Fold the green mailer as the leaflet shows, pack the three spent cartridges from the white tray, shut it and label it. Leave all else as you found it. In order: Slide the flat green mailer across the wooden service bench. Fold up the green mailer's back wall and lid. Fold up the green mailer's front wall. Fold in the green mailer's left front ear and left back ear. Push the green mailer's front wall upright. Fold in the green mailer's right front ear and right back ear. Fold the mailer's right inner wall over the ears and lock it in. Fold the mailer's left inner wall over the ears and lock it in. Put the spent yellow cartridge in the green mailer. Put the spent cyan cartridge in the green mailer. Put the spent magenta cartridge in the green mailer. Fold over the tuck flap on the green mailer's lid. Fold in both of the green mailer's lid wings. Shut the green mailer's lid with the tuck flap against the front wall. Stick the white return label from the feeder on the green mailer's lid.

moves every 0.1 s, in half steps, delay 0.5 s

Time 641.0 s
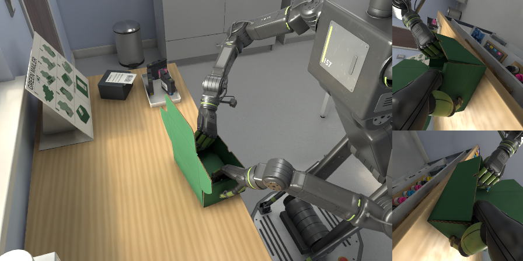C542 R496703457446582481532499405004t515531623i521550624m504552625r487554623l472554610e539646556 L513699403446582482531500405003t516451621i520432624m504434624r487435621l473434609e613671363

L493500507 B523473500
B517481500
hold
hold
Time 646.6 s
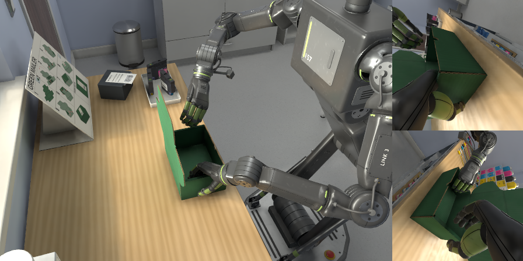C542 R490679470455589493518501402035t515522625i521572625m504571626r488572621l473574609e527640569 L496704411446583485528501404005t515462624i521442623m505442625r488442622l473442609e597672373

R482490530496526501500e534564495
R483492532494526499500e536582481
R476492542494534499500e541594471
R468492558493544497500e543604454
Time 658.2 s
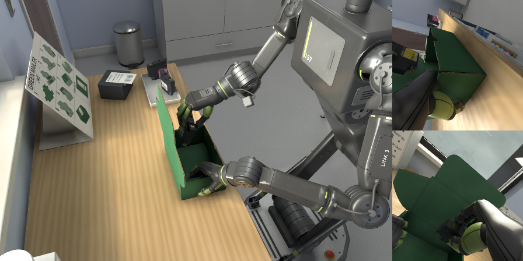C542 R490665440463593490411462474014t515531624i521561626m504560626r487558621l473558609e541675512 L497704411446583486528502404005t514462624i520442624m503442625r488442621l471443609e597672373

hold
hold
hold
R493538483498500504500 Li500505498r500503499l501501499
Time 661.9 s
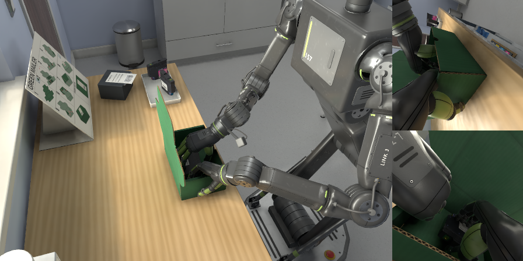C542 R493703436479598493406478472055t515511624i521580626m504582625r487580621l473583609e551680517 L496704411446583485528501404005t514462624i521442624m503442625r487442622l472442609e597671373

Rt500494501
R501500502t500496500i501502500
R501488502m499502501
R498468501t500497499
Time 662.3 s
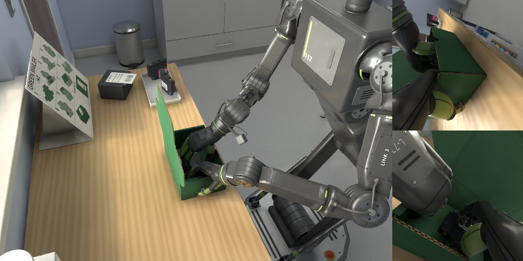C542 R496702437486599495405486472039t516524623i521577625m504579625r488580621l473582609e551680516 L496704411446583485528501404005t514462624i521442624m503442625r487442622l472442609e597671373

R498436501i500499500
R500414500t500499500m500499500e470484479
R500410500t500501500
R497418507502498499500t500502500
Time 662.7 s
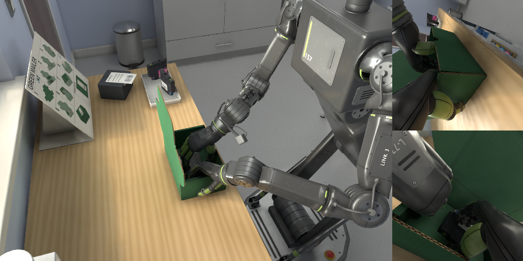C542 R496702437487599496405486472051t515514625i521581625m504580625r487580621l473582609e551680515 L496704411446583485528501404005t514462624i521442624m503442625r487442622l472442609e597671373

R494436526502494499500
R490454551502492496500e469488535
R484462583502492496500e446474583
R478466610502492496500e449468613 Lt500483493m502506497r501504499l500501500
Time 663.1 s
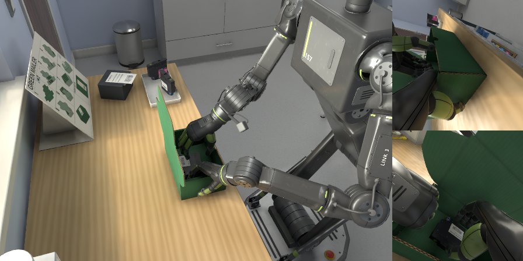C542 R496688437487599496405486472053t515512624i522580625m503580626r487580621l473582609e547678513 L496704411446583486528501404005t514462624i521442624m503442625r487442622l472442609e597671373

R474470632502492496500e477474625
R472474643501492494500
R469478648501492494500 Lm500505498
R466482648502492496500
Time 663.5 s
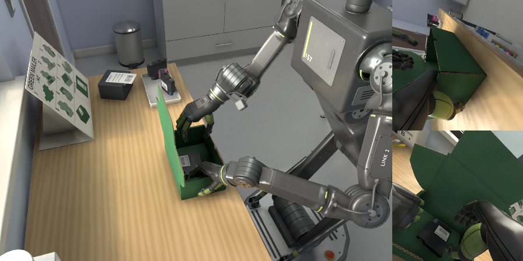C542 R494676445489599496406488468051t515514624i521580625m504580626r487580621l473582609e541675513 L496704411446583486528502404005t514462624i521442624m503442625r487442622l472442609e597671373

R467486639503492498500
R467492629502492496500
R468500619502492496500 Lr500504498
R466506613502492496500
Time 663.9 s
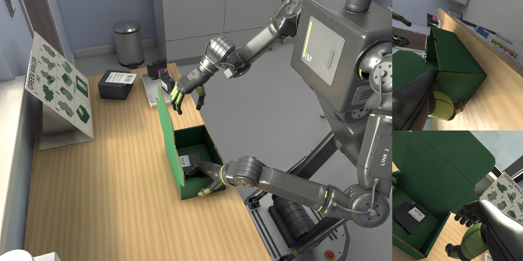C542 R488670474492600497408492462051t515514624i521580625m504580626r487580621l473582609e535669539 L496704411446583485528501404005t514462624i521442624m505442625r488442622l472442609e597671373

R466512611502492496500
R468518609500492497500
R468526609502492499500 Lt501483494
R467532608503492498500
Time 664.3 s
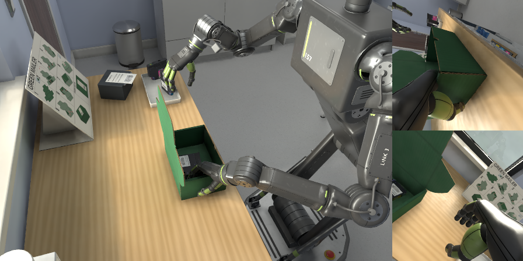C542 R480668504495600498410495456051t515514624i521580625m504580626r487580621l473582609e543661565 L496704411446583485528501404005t514462624i521442624m504442625r488442622l472442609e597671373

R467538608503492498500
R470536595503492498500
R484520553
hold
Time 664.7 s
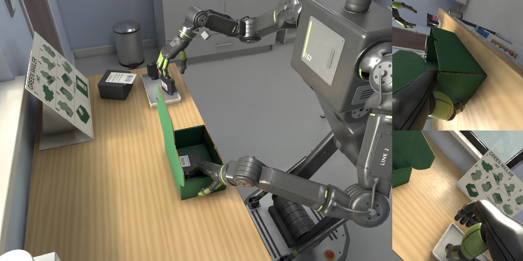C542 R473672529498600499413498450051t515514624i521580625m504580626r487580621l473582609e552653579 L496704411446583485528501404005t514462624i521442624m504442625r487442622l472442609e597671373

R503498498
hold
R500504497t500505500i500495500m500495500r500495500l500494500
R498526494
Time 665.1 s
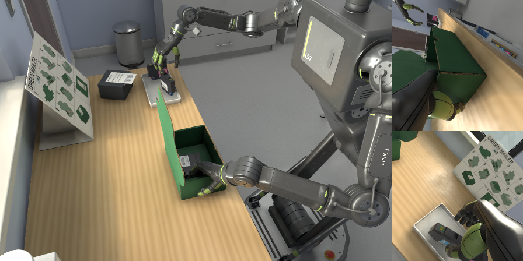C542 R466680551500600500416500445051t515514624i521580625m504580626r487580621l473582609e555649583 L496704411446583485528501404005t514462624i521442624m504442625r487442622l472442609e597671373

R495544494i500495500m500495500r500495500l500495500
R495546494t500504500i500496500m500496500r500496500l500497500 Ll501502500
R496538495
R498530497500500500500t500501500
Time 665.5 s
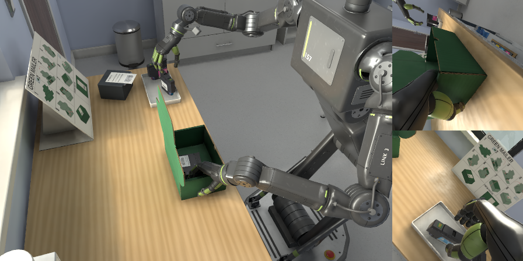C542 R466680551500600501416500445049t515515624i521579625m504579626r487579621l473581609e556649583 L496704411446583485528501404005t514462624i521442624m504442625r487442622l472442609e597671373

R499524498 Ll500501500
Rt500503500i499498500m500499500 Lm500504498
R500500497t500500501i500499500m501500500
Rt500503500i500498500m500499500
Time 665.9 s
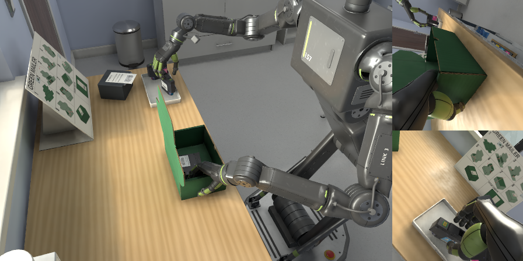C542 R465690550500600501416501445037t515520624i521573625m504572626r487573621l473575609e556653581 L496704411446583485528501404005t514462624i521442624m504442625r487442622l472442609e597671373

Rt500501500i500501500m500501500
Rt500501500
Ri500501500
R502496496 Ll501501499
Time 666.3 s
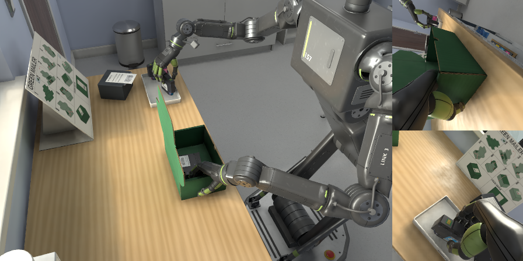C542 R465693550500600501416501445035t515521624i521571625m504572625r487573621l473575609e556654580 L496704411446583485528501404005t514462624i521442624m504442625r487442622l472442610e597671373

hold
Rm500499500
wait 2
Rt500506500i500495500m500495500r500496500l500495500
Rm500495500
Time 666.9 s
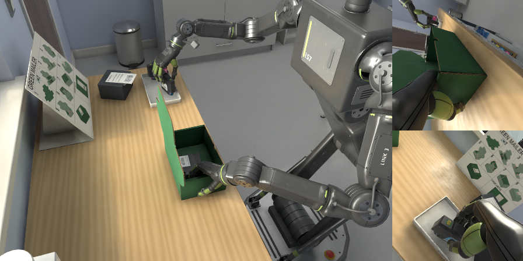C542 R465693550500600501416501445035t515522625i521572625m504572625r487573621l473575609e556654580 L496704411446583485528501404005t514462624i521442624m504442625r487442622l472442609e597671373

Rt500506500i500495500m500494500r500496500l500495500 Ll500501500
Rt500505500i500495500m500494500r500496500l500495500
Rt500505500i500495500m500494500r500496500l499495500
Rt500505500i500495500m500494500r500496500l500495500 Ll500502499
Rt500503500i500495500m500494500r500496500l500495500
Rt500504498i500498499m500498499r500491500l500493500
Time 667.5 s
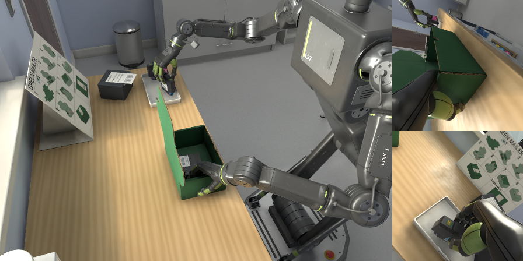C542 R465693550500600501416501445025t515527625i521568625m504567626r487569621l473571609e556654580 L496704411446583485528501404005t514462624i521442624m504442625r487442622l472442609e597671373

Rt501511496i500496498m500498498 Lt502483493
Rt501518494i499493498m500497498 Ll501501500
Rt501519494i499491497m500496498r500498499
Rt500517495r501498499
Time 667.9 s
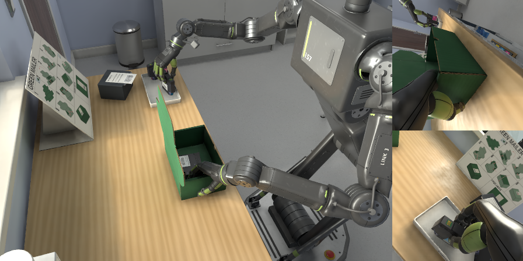C542 R465693550500600501416501445016t515530625i521562626m504561626r487564621l473564609e556654580 L496704411446583485528501404005t514462624i521442624m504442625r487442622l472442609e597671373

Rm501495498 Lt501483494
Ri500490497
hold
R502490499
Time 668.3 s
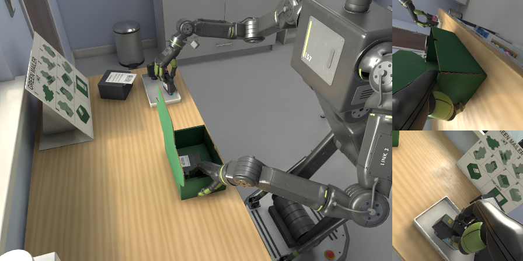C542 R465693550500600501416501445014t516533624i521563626m504561625r487558622l472558609e556654580 L496704411446583485528501404005t514462624i521442624m504442625r487442622l472442609e597671373

R503464500498500501500
R507432503e497482512
R512396503
R517378500498502501500
R517402490496504505500t499516495
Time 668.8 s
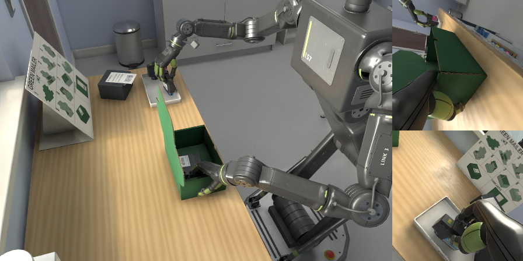C542 R465693550500600501416501445014t517533624i521563625m504561625r488558622l473558609e556654580 L496704411446583485528501404005t514462624i521442624m504442625r487442622l472442609e597671373

R518440470495506511500
R527466431493510515500
R536480393491514519500 Lm500504499
R545488364491514521500e510556463
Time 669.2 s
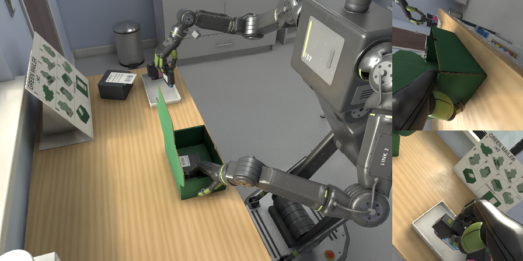C542 R467676551499600500416499446014t517533624i521563625m504561625r488558622l473558609e555647584 L496704411446583485528501404005t514462624i521442624m504442625r487442622l472442609e597671373

R549492349491512521500e494564447 Ll500502500
R546496351491512519500e480562435
R543498358491512514500e472560419 Lt502483494
R537498360493508510500t498516494r500498499e458558400 Ll500501499
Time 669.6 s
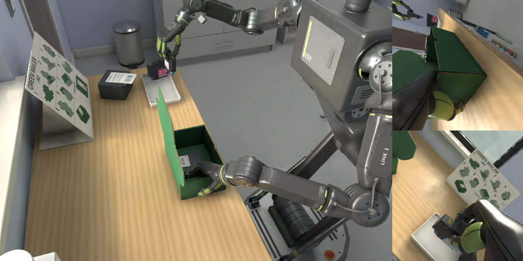C542 R470664543492600496414491450014t516533624i521562625m504561625r488558622l473558609e557648585 L496704411446583485528501404005t514462624i521442624m504442625r487442622l472442609e597671373

R533500358496506505500e448554380
R528502354498506504500
R524502352498506504500
R519504356498506504500
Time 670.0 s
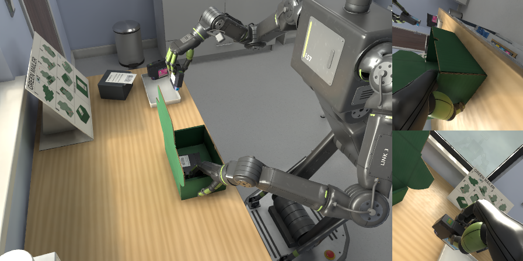C542 R480663512476597491412475460014t516533624i521562625m504561625r488558622l473558609e556661574 L496704411446583485528501404005t514462624i521442624m504442625r487442622l472442609e597672373

R515504366496506505500
R509504385496506505500e477494410
R501510406497506507500e474484440
R490526431497504510500e493494466
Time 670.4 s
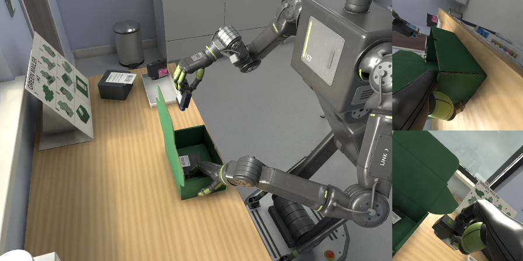C542 R487662481470595489411468466014t516533624i521562625m504561625r488559621l473558609e546673549 L496704411446583485528501404005t514462624i521442624m504442625r487442622l472442609e597672373

R484546450495502511500e513508488
R481568467495502514500e524516510
R481580477495500514500e527518520
R483574490e522514521
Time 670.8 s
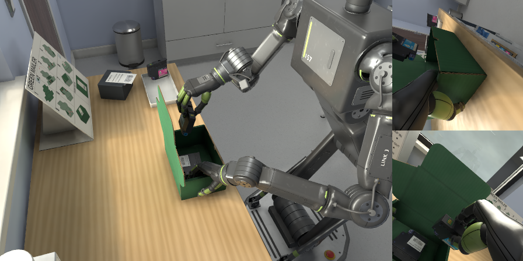C542 R490663452466593489411464471014t516533624i521562625m504561625r488559621l473558609e541675522 L496704411446583486528501404005t514462624i521442624m504442625r487442622l472442609e597672373

R489562498e517510517
R491550501498500501500e514506512
R494540502e511506509
R497522502e505502504 Lt501483494m501505498l501501500
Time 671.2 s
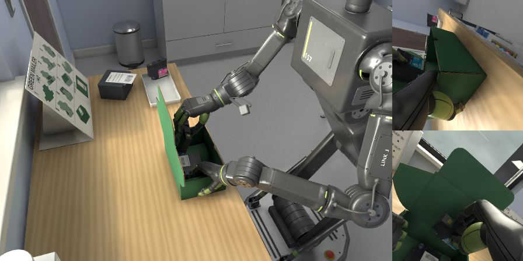C542 R486675438457589487414455475014t516533624i521562625m504561625r488559621l473558609e543676519 L496704411446583486528501404005t514462624i521442624m504442625r487442622l472442609e597672373

hold
hold
Rt500515496i500493498m500496499
R499510506t500507498i500497499m500498499r500498499l500499500
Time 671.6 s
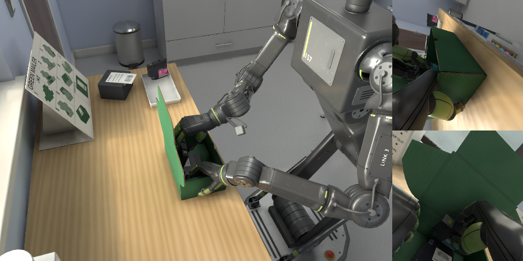C542 R484687437455588486415453475014t515532624i521561625m504561625r487560622l472559609e546678521 L496704411446583485528501404005t514462624i521442624m504442625r487442622l472442609e597672373

R506510508500502497500t500499500i500501500m500501500r500501500l500501500
R509510509502502496500t500498500i500502500m500502500r500503500l500503500
R510508507501502494500t500496500i500504500m500504500r500504500l500505500
R511508505503500493500t500489500i500512500m500511500r500511500l500512500
R512510503503500493500t500483500i500516500m500516500r500516500l500519500
